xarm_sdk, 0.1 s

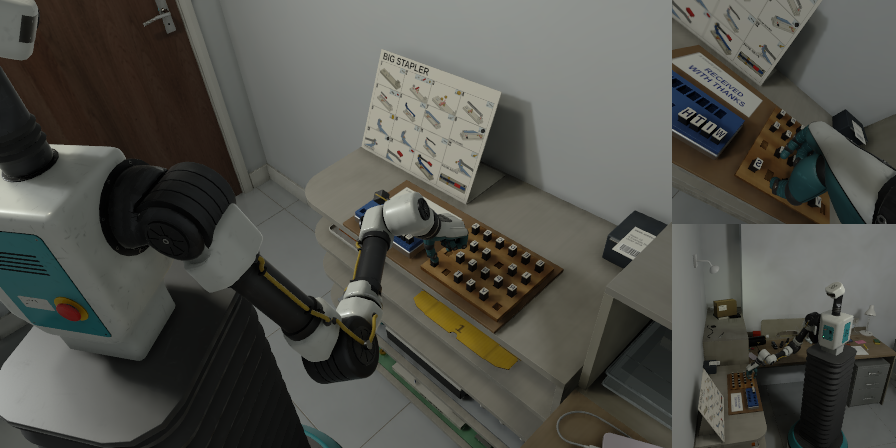R 428 -441 81, 0 0 -100, 81 -58 0, 17, tips 15 24 125, 15 69 125, 6 43 71, -10 41 65, -21 39 59. Base. Camera -411 -565 965, 68 30 -67, 26 -95 -15
arm.set_servo_cartesian([428.5, -441.2, 80.6, -180.0, 0.2, 54.2])
arm.set_gripper_position(151)
arm.move_thumb(14.8, 24.1, 124.6)
arm.move_index(15.0, 69.2, 125.3)
arm.move_middle(6.1, 43.2, 70.6)
arm.move_ring(-9.6, 40.7, 64.7)
arm.move_little(-21.2, 39.2, 59.1)
base.move(0.0, 0.0, 0.0)

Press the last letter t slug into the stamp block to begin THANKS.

arm.set_servo_cartesian([406.0, -472.8, 71.1, -179.9, 0.2, 54.1])
arm.move_thumb(14.9, 24.2, 124.7)
arm.move_index(14.9, 68.8, 125.3)
arm.move_middle(6.1, 43.3, 72.3)
arm.move_ring(-9.6, 40.8, 65.9)
arm.move_little(-21.5, 39.1, 58.7)
base.move(-0.1, 0.0, 0.0)
